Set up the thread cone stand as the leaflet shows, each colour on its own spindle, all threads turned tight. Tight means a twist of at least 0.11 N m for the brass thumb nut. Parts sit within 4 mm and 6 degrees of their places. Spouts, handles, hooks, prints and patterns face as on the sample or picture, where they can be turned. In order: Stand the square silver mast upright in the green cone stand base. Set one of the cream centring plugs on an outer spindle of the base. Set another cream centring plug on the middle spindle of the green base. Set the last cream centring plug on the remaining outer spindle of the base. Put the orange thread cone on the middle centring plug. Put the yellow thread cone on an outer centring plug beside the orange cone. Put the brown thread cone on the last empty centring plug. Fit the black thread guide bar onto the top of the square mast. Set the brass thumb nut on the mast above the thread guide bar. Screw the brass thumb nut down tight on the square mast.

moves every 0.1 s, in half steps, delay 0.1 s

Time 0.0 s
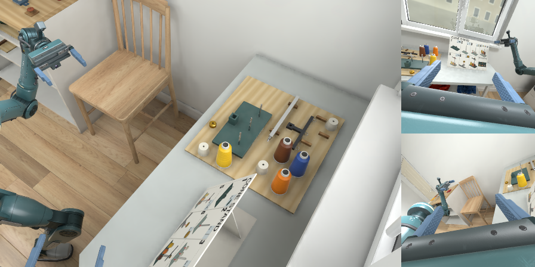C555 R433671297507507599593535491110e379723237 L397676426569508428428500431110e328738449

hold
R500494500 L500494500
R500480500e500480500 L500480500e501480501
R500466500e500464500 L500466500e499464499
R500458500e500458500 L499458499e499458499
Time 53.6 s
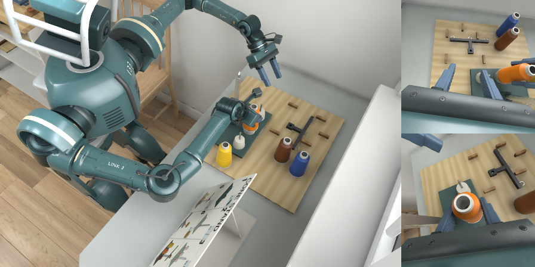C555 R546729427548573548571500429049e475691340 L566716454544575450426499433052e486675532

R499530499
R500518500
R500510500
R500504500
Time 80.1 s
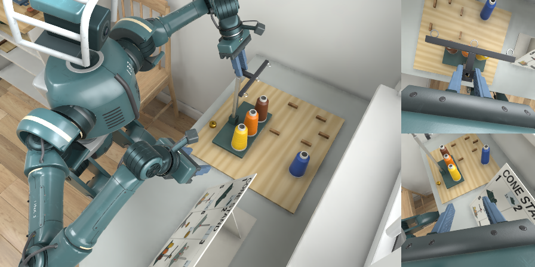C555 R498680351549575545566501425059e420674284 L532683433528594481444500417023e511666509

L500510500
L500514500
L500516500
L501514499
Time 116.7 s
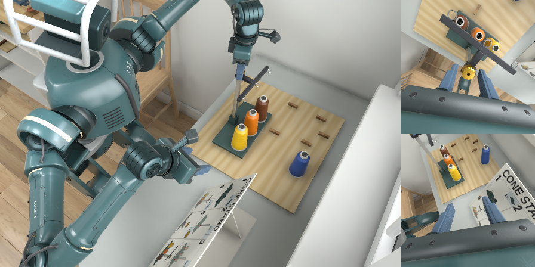C555 R498680351549575545566501425059e420674284 L531684434499600501495501400043e507641503

L500500500500392500500e490484499
L500500500501390499500
L500498500503392500500
L500500500501396501500e491482497
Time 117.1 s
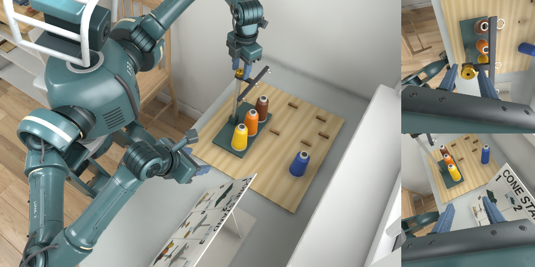C555 R498680351549575545566501425059e420675284 L531684434499600501570502429043e505638503

L500500500500406500500
L500500500501422499500
L500500500500454500500
hold
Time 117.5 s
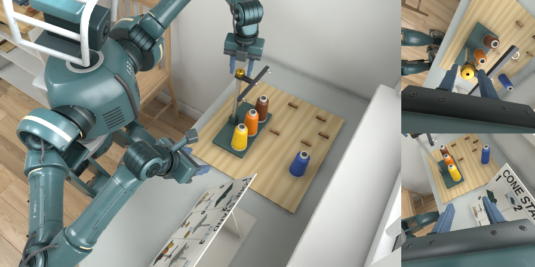C555 R498680351549575545566501425059e420674284 L531684434499600501597502477043e503635503

L500500500
hold
L500500500500500500460
L500500500500500500460
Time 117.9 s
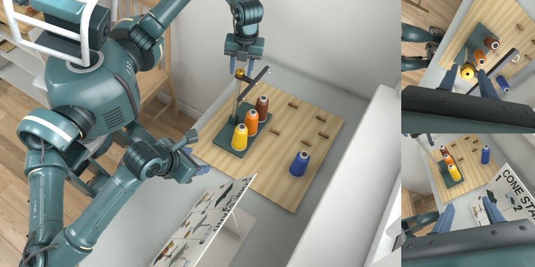C555 R498680351549575545566501425059e420674284 L531684434498600501598502478038e503635503

L500500500500500500463
hold
L500500500500506500500
L500500500500532500500
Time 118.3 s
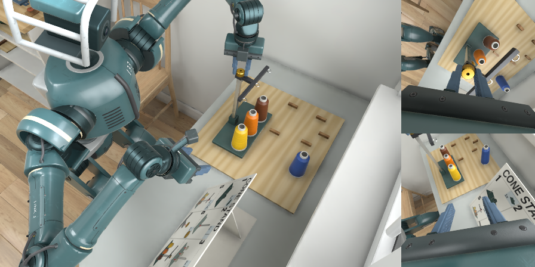C555 R498680351549575545566501425059e420674284 L531684434498600501597502476027e503635503

L500500500500562500500
L500500500500588500500e506510500
L500500500500602500500
L500500500500606500500
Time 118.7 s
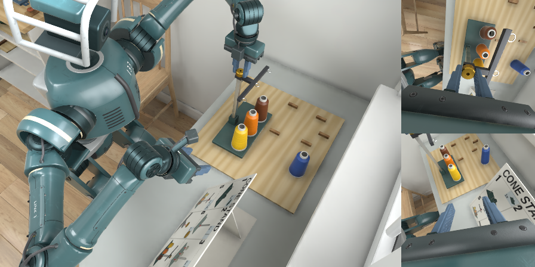C555 R498680351549575545566501425059e420675284 L531684434498600501566502425027e505638503

L500500500500608500500e509514503
L500500500497608500500
L501502501497608500500
L501502501500610500500e507512501
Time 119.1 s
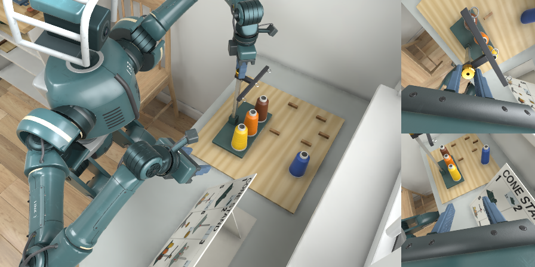C555 R498680351549575545566501425059e420674284 L531684434498600501490501401027e507642503

L500502500500610500500
L500502500499608499500
L500502500499608501500
L500502500499608501500e504508498
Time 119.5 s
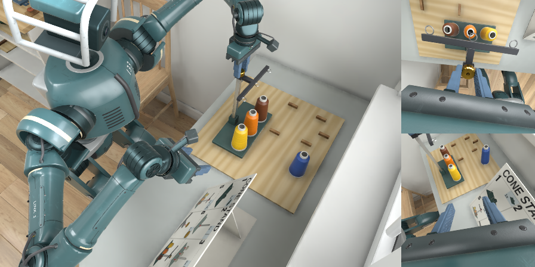C555 R498680351549575545566501425059e420674284 L531684434498600501420499440027e509645503

L500502500500610500500
L500502500499610499500
L501502501499608501500
L501502501499608501500e506512500
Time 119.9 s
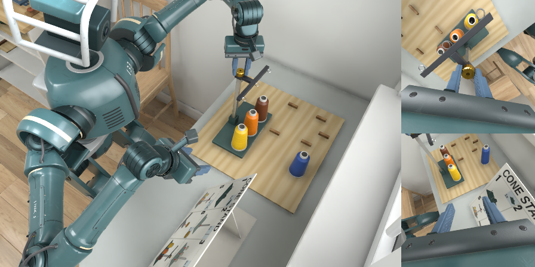C555 R498680351549575545566501425059e420675284 L531684434498600501402498519026e510648503

L500502500499608499500
L500502500499608499500
L501502501499608501500e504508498
L503502500499608501500
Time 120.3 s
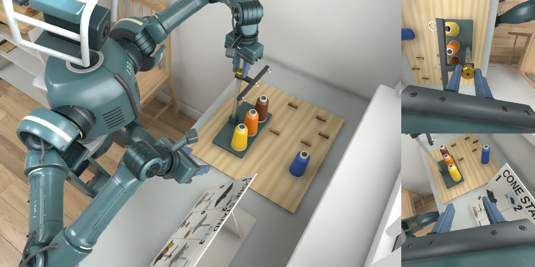C555 R498680351549575545566501425059e420675284 L531684434498600501447498585026e511650503

L500502500499608499500
L500502500499610499500e504510498
L500502500497606500500
L501502499499594501500
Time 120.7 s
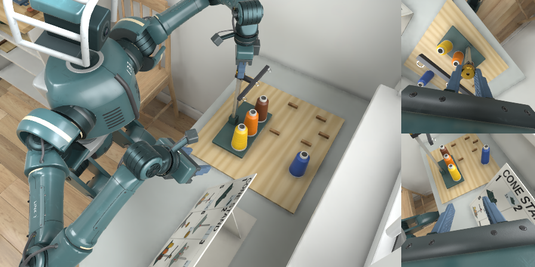C555 R498680351549575545566501425059e420675284 L531684434498600501525499597026e512652502

L501502499500578500500
L500502500500546500500
L500502500500518500500
hold
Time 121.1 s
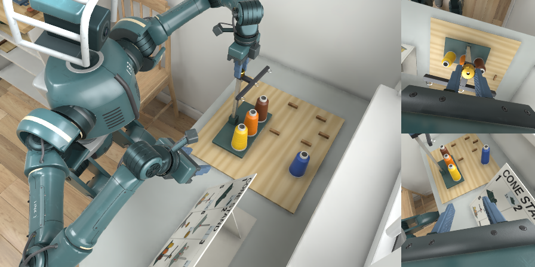C555 R498680351549575545566501425059e420675284 L531684434498600501558500582027e513654502

L501502499
hold
L500502500499502499500
L499502501499500499500
L496502502497496497500
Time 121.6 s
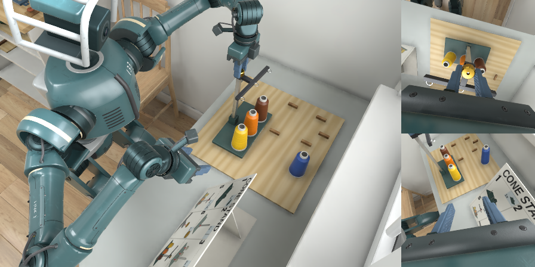C555 R498680351549575545566501425059e420675284 L530684434499600501558500582027e513654502

L494502503498492496500e492496512
L494502503498492496500
L496502504499494499500
hold
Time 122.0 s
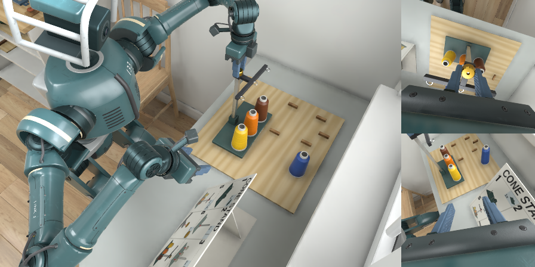C555 R498680351549575545566501425059e420675284 L529684435501600499554500584027e512654504

hold
hold
L501502499
L504502496
L504502496
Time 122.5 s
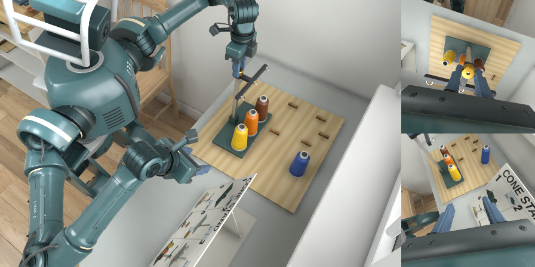C555 R498680351549575545566501425059e420675284 L530684434501600500554500584027e512653504

L504502496
L504502498
hold
hold
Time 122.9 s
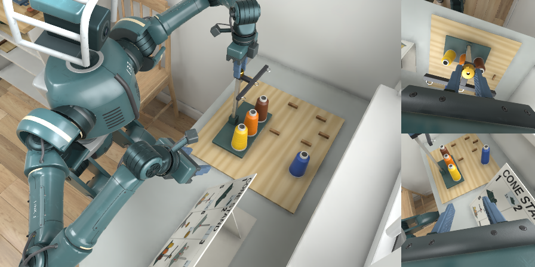C555 R498680351549575545566501425059e420674284 L530684434501600500554500584027e512653503

hold
L501502499500500500524
hold
hold
hold
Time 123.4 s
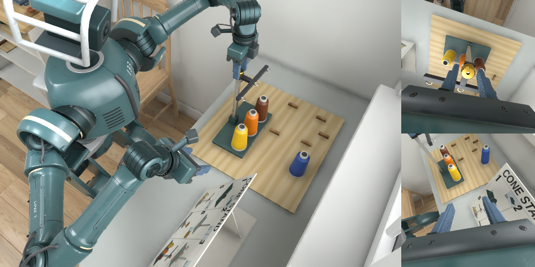C555 R498680351549575545566501425059e420675284 L530685434501600500554500584047e512653503

hold
hold
L500494500497500497500
L499484501494500497500
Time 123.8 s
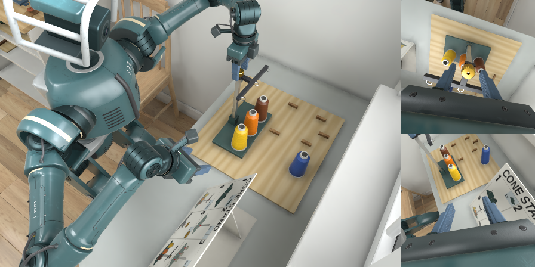C555 R498680351549575545566501425059e420674284 L530684434501600499554500584051e512653503

L497472509486494498500
L494462519477484498500
L487460537473472500500
L481464556468458503500
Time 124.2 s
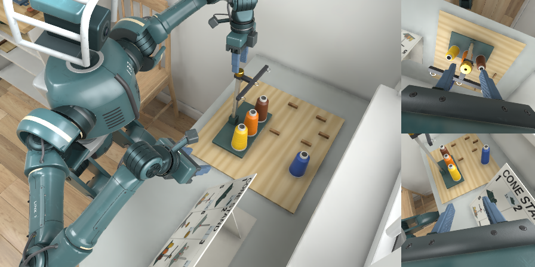C555 R498680351549575545566501425059e420675284 L529677438504599484543513589051e507655511

L478470567465450505500
L477474572466448507500
L481478562472454507500
L487486543480468506500
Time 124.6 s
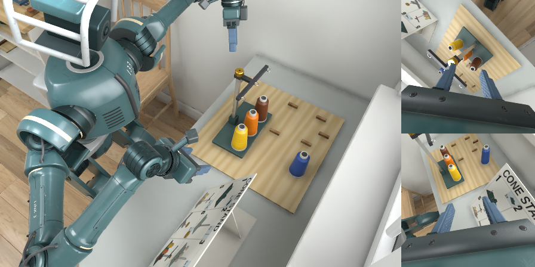C555 R498680351549575545566501425059e420675284 L525671453510592462507537593051e492665527

L492492526489482503500
hold
hold
hold
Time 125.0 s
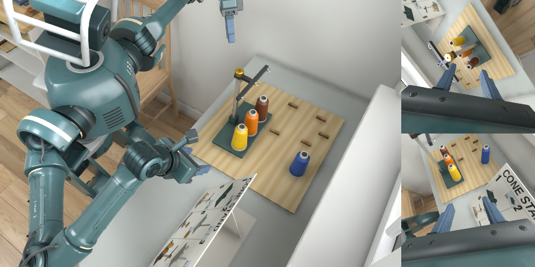C555 R498680351549575545566501425059e420675284 L524670456512590459499542591051e489667530

hold
hold
hold
hold
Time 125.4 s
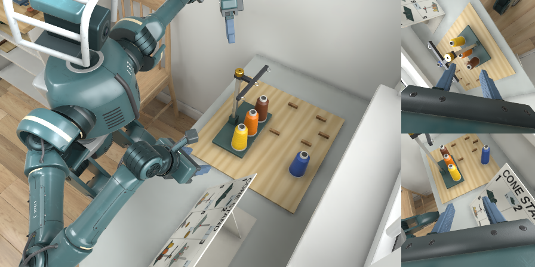C555 R498680351549575545566501425059e420675284 L524670456511590459499542591051e489667530

hold
hold
hold
hold
